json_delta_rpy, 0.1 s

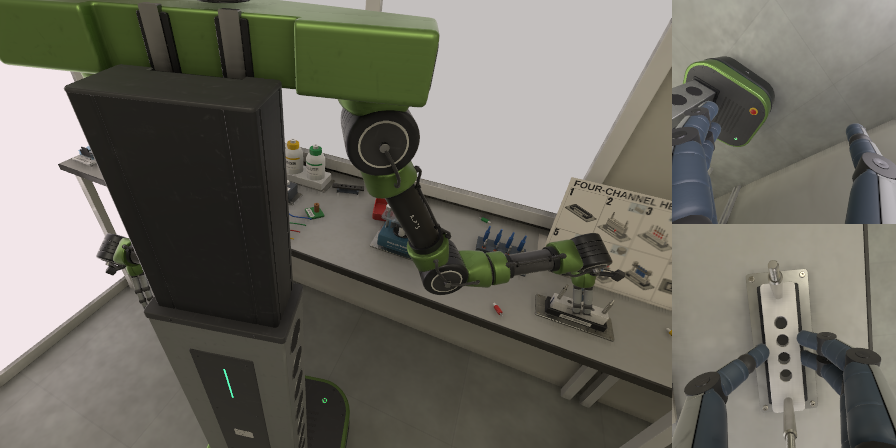R 255 -819 906, -12 -32 -94, -97 26 4, 28, tips 0 -23 145, 12 21 146, -12 22 146. L 184 479 728, -2 -16 -99, 87 48 -9, 126, tips 0 75 145, 12 -74 147, -12 -74 147. Base. Camera -487 -251 1663, 77 13 -63, 19 -98 4

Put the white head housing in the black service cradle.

{"right": {"grip": 0.10}}
